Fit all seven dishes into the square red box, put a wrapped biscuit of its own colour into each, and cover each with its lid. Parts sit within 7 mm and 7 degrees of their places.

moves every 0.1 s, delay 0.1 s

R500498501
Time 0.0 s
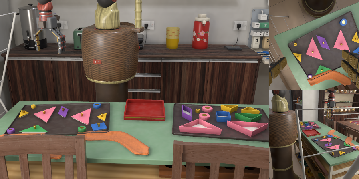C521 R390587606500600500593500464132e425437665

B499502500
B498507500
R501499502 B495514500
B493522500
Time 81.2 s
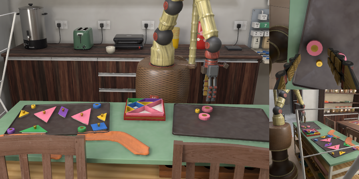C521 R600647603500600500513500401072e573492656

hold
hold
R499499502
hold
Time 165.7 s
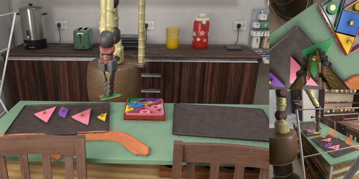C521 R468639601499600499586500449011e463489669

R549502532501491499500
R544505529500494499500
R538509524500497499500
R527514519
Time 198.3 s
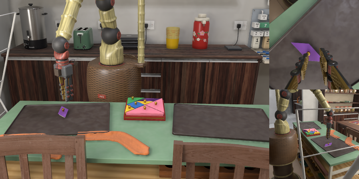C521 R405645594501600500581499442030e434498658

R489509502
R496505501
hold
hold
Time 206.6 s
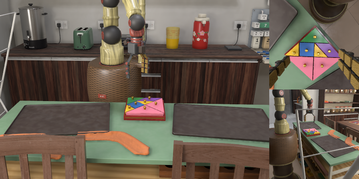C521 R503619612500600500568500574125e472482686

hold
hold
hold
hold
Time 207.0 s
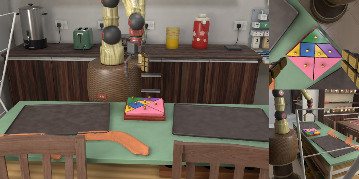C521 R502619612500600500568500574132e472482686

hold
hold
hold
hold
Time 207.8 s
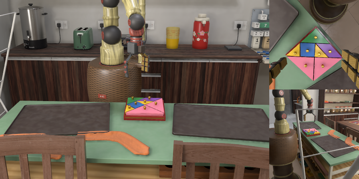C521 R502619612500600500568500574132e472482686

done
